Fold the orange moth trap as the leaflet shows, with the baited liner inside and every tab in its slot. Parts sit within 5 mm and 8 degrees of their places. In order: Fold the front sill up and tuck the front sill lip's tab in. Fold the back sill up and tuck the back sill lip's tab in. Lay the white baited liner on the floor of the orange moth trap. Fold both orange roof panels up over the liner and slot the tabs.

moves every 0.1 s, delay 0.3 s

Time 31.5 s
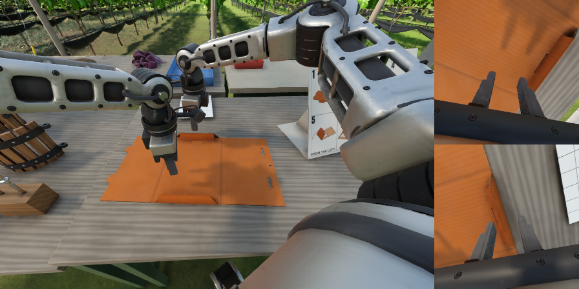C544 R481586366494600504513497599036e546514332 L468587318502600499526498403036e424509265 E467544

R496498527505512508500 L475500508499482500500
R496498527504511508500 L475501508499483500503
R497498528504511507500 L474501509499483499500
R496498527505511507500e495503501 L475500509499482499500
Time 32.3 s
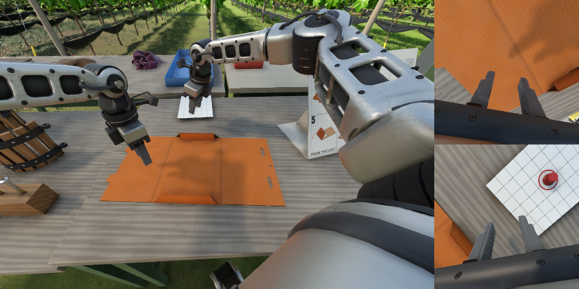C544 R478584389476595522547492588039e546518333 L446587325506600497572494431039e417511262 E467544

R497497527505511507500 L477503507499483499500
R497498527504511507500 L481504506499482499500
R497498525504511508500 L485506505499482500500
R498499522504512508500 L489509504499483500500
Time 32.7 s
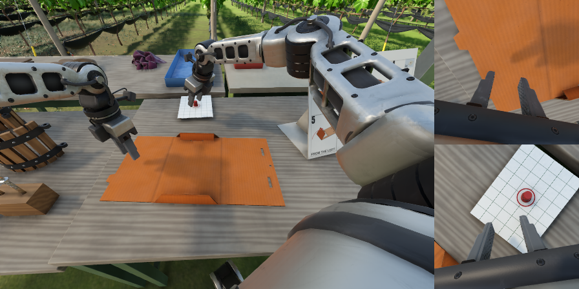C544 R476583402469590532562493578042e542521333 L435587329508600498588492453039e415514262 E467544

R498500519504511507500 L493511503500484499500
R499503516504509506500 L495511502500484499500
R499504511504508505500 L498510501499486500500
R499505506503506504500 L500509500499490500500
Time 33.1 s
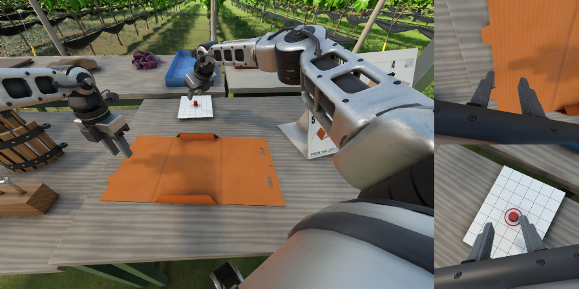C544 R475582412466584543576497565042e539524334 L429590331509600498597491478039e414517262 E467544

R500504502501503503500 L500505500500494500500
hold
R500500500
hold
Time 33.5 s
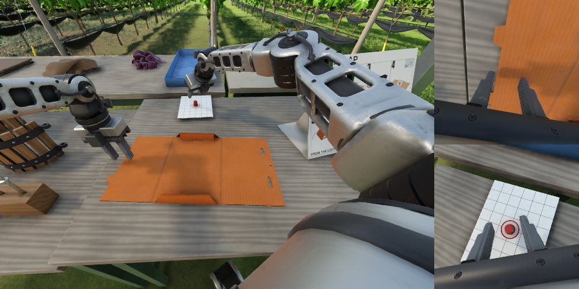C544 R475584416465579550582500557042e538526334 L428594331510599499599490496039e414519263 E467544

R500501500500500500497
R500507500500501499497
R499513500500501499497
R499516500
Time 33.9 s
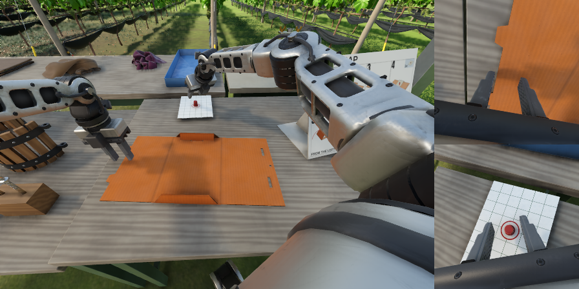C544 R475584416465579550582501557039e539526334 L428594331510599500599490497039e414519263 E467544

R500516500501500500496
R500514500
R499511500
R500506500
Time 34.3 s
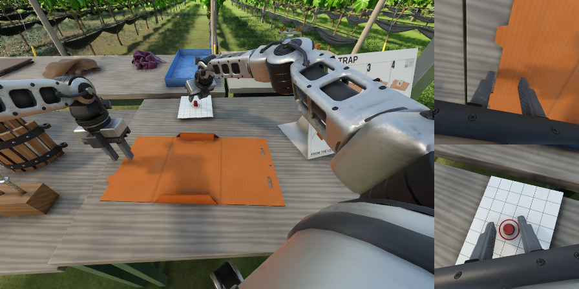C544 R475590416466579551583500556032e537528334 L428594331510599500599490497039e414519263 E467544

hold
hold
R500500500500500500488
hold
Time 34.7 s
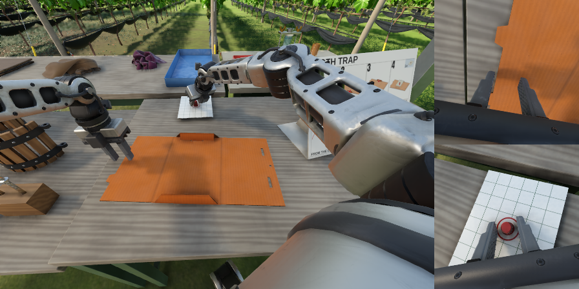C544 R474594416466579551583499556032e536530334 L428594331510599500599490497039e414519263 E467544

hold
hold
R500500500499500500492
hold
hold
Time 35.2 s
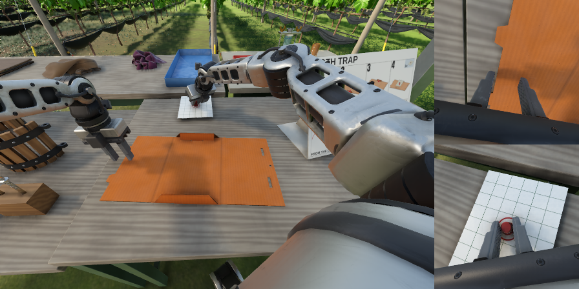C544 R474594416466579551583499556020e536530334 L428594331510599500599490497039e414519263 E467544

hold
hold
hold
hold
R501501499
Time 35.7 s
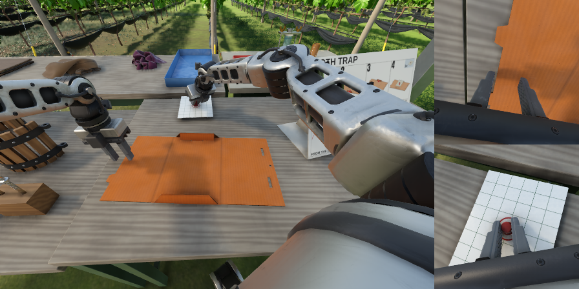C544 R474594416466579551583500556016e536531334 L428594331510599500599490497039e414519263 E467544

hold
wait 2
R500494500
R500487498
R500481490
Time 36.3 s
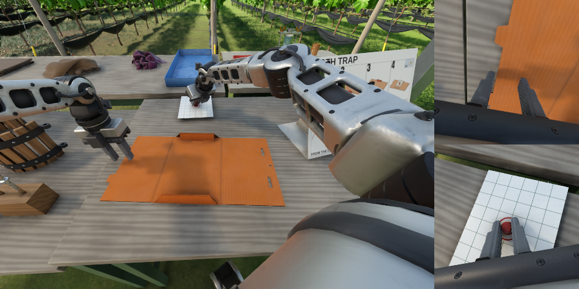C544 R475594416466579551583500556016e537531334 L428594331510599500599490497039e414519263 E467544

R502482479
R503489466500501500500e530480499
R503496455500502500500e533486498
R503499451500502501500e531490497
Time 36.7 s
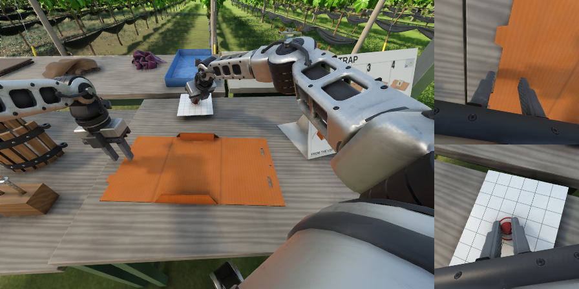C544 R475589414466579551583500556016e539526334 L428594331510599500599490497039e414519263 E467544

R503498451e526495497
R503499451500502500500
R503499451
R503499451499502500500 L500500500
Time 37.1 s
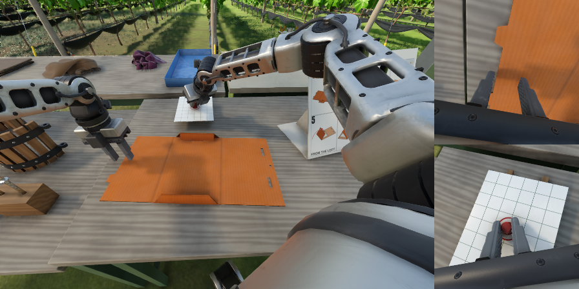C544 R476586394467579552584500554016e556519332 L428595331510599500599490497039e414519263 E467544

R503499452499502500500
R503500451
R503500451500502499500e501496499
R503499452e498495500
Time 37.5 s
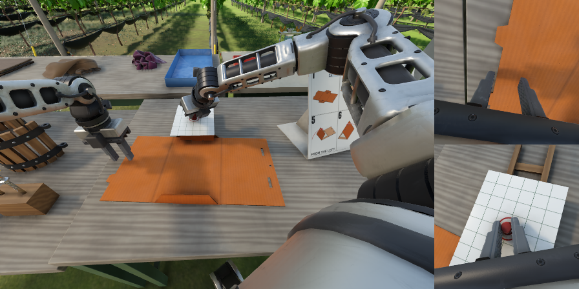C544 R477585375468578553586500552016e561517331 L428595331510599500599490497039e414519263 E467544

R503499451499502500500e493496500
R503500451499502500500e491498502
R503502454e484498502
R502508464500501500500
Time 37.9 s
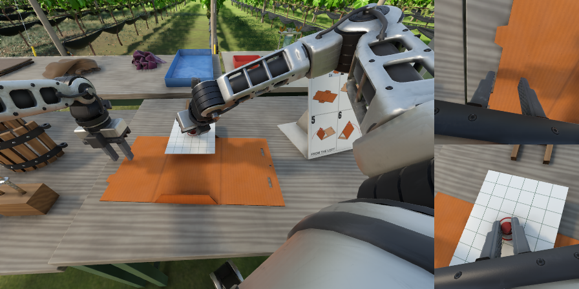C544 R479585351470579554587500549016e562516331 L428595331510599500599490497039e414519263 E467544

R502514475
R501515487
R500513496
R500508500
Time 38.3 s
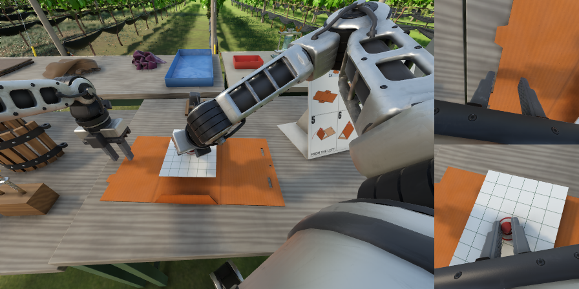C544 R480587333470578554588500547016e556517332 L428595331510599500599490497039e414519263 E467544

hold
R500500500
hold
hold
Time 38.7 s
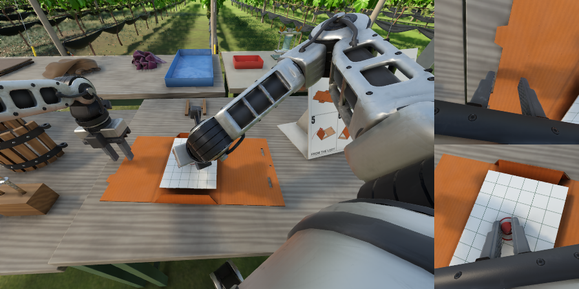C544 R480591330471579554588500547016e554519333 L428595331510599500599490497039e414519263 E467544

hold
hold
R499499501
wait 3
R500505500500501500500
R500510499
R500510500
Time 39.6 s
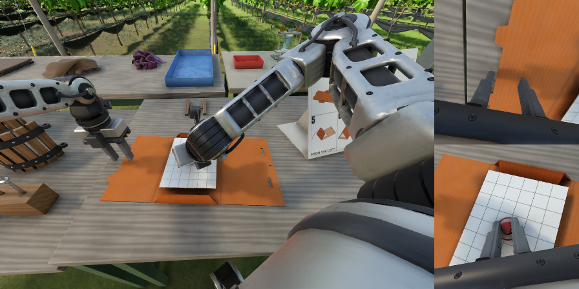C544 R480591331471579554588500547016e554519333 L428595331510599500599490497039e414519263 E467544

R500507500
R500506500
R500506500
hold
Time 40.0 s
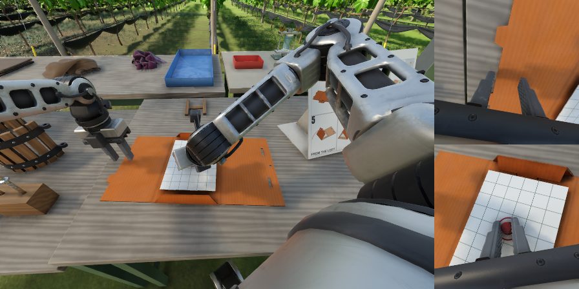C544 R480594331471579555589500547016e553521333 L428595331510599500599490497039e414519263 E467544

hold
R501501500500500500516
hold
hold
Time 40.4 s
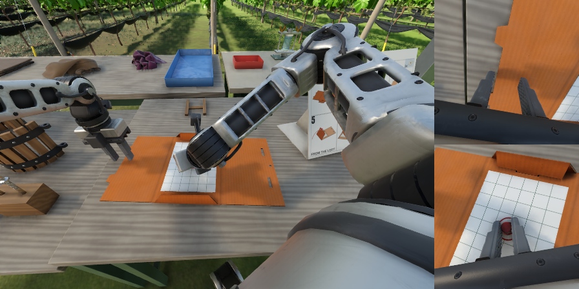C544 R480596331471579555589500547016e553522333 L428595331510599500599490497039e414519263 E467544

hold
R499499500500500500504
hold
R500498500
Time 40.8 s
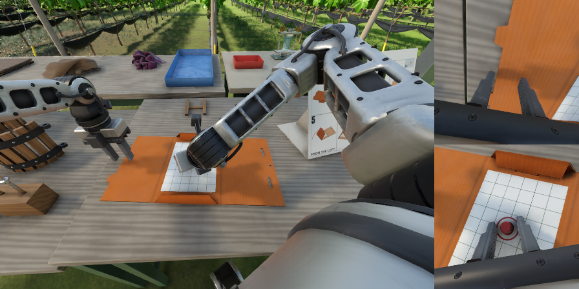C544 R480596331471579555589500547032e553523333 L428595331510599500599490497039e414519263 E467544

R500493500e500492499
R500486500500500500504
R502481499
R508480500498501500500
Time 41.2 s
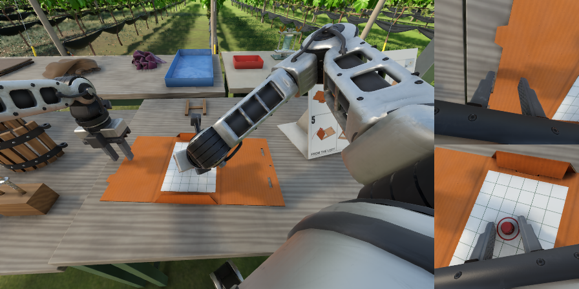C544 R480596331471579555589500547036e553522333 L428595331510599500599490497039e414519263 E467544

R524487500493505499500
R540496499489508499500
R548500499487509499500e557503482
R550502499487509499500e559506475
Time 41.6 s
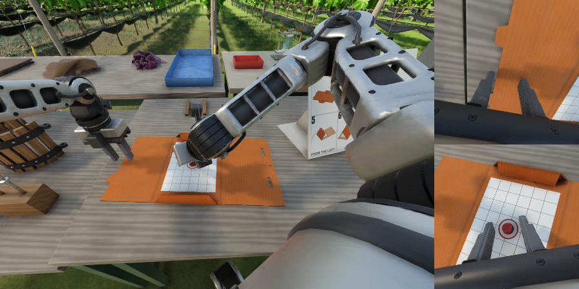C544 R483588331472580553589501545040e561517331 L428595331510599500599490497039e414519263 E467544

R549502499487509499500e558515470
R549502498487509498500e556525466
R550501498487509498500
R550502498486509499500
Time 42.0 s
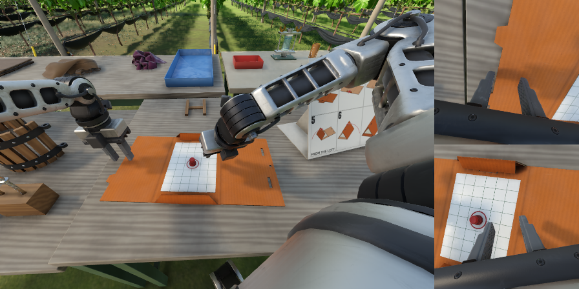C544 R504587330479589540594508532040e587521321 L428594331510599500599490497039e414519263 E467544

R549501499486510499500
R547502498487510498500
R537507498487509498500
R525512498488508498500
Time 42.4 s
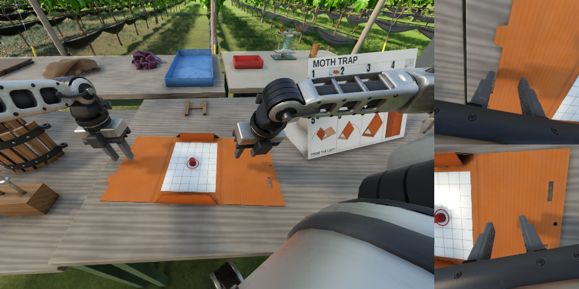C544 R526588329485596523598512517040e607533302 L428595331510599500599490497039e414519263 E467544

R513514498490507498500
R506512499492506499500
R502507500495504500500
hold
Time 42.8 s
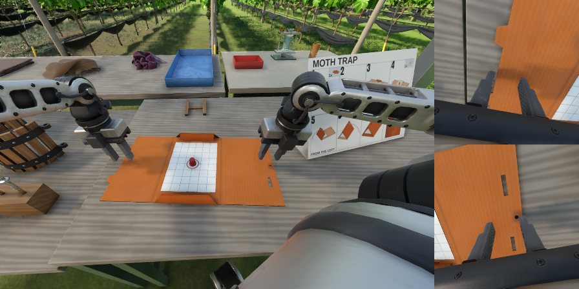C544 R539591328488599507599511503040e611537294 L428595331510599500599490497039e414519263 E467544

hold
hold
R500505500 L500505500
R500510500 L501510500
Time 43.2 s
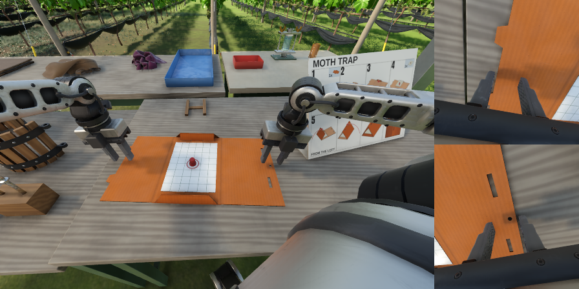C544 R541595328489599500599511496040e611537294 L428595331510599500599490497039e414519263 E467544

R499511500 L501511500
R499509500 L501509500
R498506500 L501507501
R498504500 L502505501
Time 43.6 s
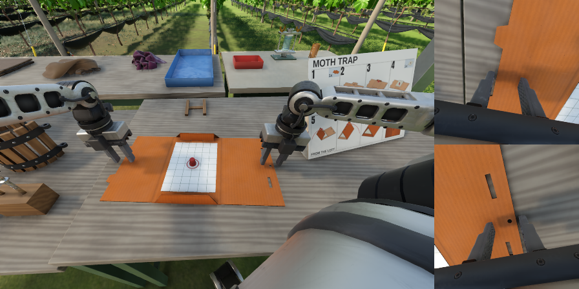C544 R541598328489599500599511496040e610536295 L428598331510599500599490497039e415521263 E467544

R496502500 L504503500
R494502500 L506502500
R493502500 L508502500
R493502500 L507502500
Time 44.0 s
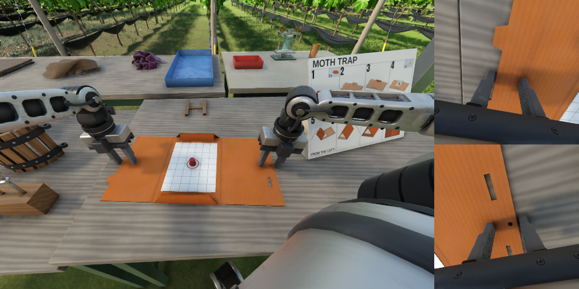C544 R540599328490599500599510496041e610536296 L428599332510600500599490497039e415522264 E467544

hold
R495501500
hold
hold
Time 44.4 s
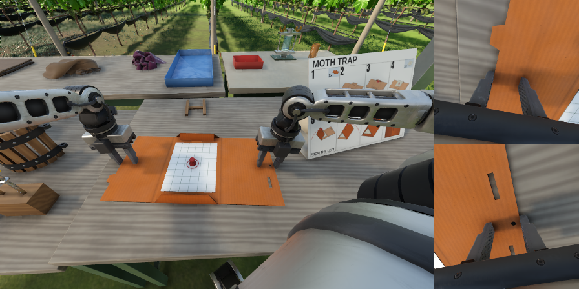C544 R539599328491600500600509496043e609535298 L429599332509600500600491497040e415521264 E467544

R494497500 L506497499
R494491500 L507493499
R493483500 L509487499
R492479500 L511483500
R490477500 L512481500
R489476501 L514482499
